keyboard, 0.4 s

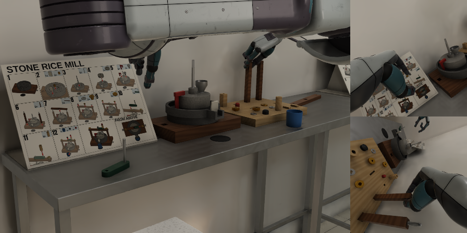R 307 228 1786, -45 77 45, -77 -9 -63, 5, tips 22 38 153, 25 72 155, 9 54 85. L -91 189 1224, -11 91 41, 41 42 -81, 26, tips 22 -26 153, 22 -91 155, 9 -54 93. Base. Camera 419, 0 25 97, 100 0 0

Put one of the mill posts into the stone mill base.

R> r13 x5 middle 0 0 -3 L> x1
